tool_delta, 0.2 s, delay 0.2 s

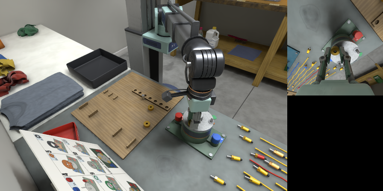R 138 459 358, 0 100 0, -1 0 100, 26. Camera 581, -4 68 74, 100 6 0

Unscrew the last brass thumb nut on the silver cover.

R500500500500500382490
